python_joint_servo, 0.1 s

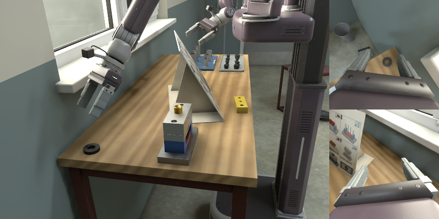R joints 51 34 46 115 -84 -65 144, 348 -223 201, 68 59 -44, 73 -62 30, 94. L joints 37 47 40 58 -109 10 -59, 519 578 158, 40 50 -77, 78 -62 0, 78. Torso joints 843. Base. Camera 110 1227 471, 25 -88 -41, -97 -25 -6
right.servo_j([0.884, 0.601, 0.804, 2.004, -1.468, -1.127, 2.508])
right.gripper.move(0.094)
left.servo_j([0.646, 0.817, 0.693, 1.009, -1.907, 0.167, -1.035])
left.gripper.move(0.078)
torso.move(0.843)
base.move(0.000, 0.000, 0.000)

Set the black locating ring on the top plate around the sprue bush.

right.servo_j([0.883, 0.602, 0.804, 2.003, -1.468, -1.127, 2.508])
left.servo_j([0.631, 0.960, 0.777, 0.786, -1.983, 0.164, -0.967])
